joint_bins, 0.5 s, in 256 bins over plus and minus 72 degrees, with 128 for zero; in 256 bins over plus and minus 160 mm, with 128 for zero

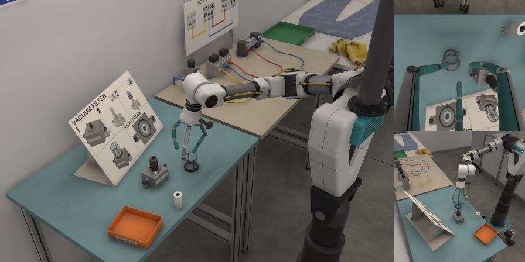R joints 63 21 -74 100 61 -90 7, 588 37 90, 13 13 -98, 39 91 17, 61, tips 0 -37 199, 32 19 200, -32 19 199. Torso joints 476. Camera -331 882 1079, 58 -57 -58, -72 -70 -3

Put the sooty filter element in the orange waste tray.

121 125 132 136 105 140 157 62 128 135 127 121 124 126 135 124 127 128
